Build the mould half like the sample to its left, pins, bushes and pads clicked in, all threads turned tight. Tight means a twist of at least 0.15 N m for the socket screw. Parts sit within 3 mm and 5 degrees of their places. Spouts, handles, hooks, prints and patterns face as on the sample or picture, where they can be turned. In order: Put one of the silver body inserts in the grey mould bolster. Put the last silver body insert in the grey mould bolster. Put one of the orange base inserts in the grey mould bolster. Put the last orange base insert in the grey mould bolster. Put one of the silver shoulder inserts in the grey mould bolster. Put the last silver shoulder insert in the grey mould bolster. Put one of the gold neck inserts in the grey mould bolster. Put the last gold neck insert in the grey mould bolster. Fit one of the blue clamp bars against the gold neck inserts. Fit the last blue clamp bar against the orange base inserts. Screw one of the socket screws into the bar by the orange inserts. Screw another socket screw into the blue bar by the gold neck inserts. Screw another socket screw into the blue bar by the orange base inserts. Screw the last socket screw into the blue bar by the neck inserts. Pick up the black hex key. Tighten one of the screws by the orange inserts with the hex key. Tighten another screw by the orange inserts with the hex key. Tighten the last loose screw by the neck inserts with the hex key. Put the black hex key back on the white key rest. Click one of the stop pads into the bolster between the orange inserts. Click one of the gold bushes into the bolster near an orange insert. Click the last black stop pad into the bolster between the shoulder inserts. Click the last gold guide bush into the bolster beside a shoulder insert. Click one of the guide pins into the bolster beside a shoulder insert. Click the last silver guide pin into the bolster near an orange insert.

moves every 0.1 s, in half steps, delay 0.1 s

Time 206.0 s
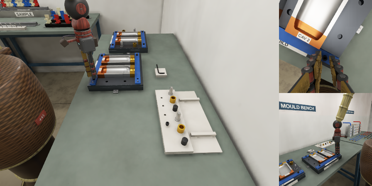C542 R443600399500600495573497432018e405437377

R500496500498380506500
R498496498498378506500
R498498500498378506500
R496496498498378508500
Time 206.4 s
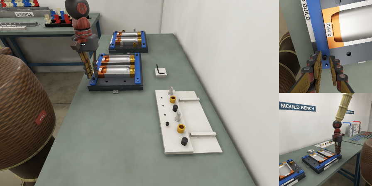C542 R443600399501600494599500511018e405436378

R496498498498378508500
R498496498498380508500
R498498498498380508500
R498498498498380510500
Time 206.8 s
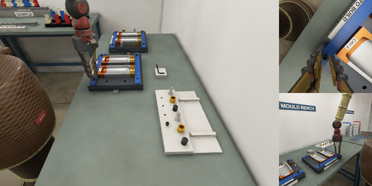C542 R443600399501600493565505576018e406436379

R496498500498382510500
R496500498498388510500
R496500498500414506500
R498500498500444504500
